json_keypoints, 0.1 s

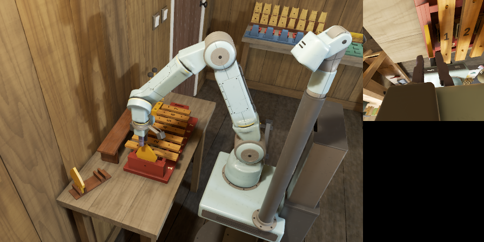R 460 124 199, 1 0 -100, 0 -100 0, 22. Base. Camera 59 870 979, 24 -75 -62, -94 -35 5
{"arm": {"points": [459.5, 124.7, 318.9, 460.1, 145.2, 198.8, 460.2, 103.4, 199.0]}, "base": [0.0, 0.0, 0.000]}

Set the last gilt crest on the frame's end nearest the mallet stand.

{"arm": {"points": [487.9, 148.5, 318.9, 488.9, 169.7, 199.0, 486.9, 127.9, 198.9]}, "base": [-0.1, -0.1, 0.000]}
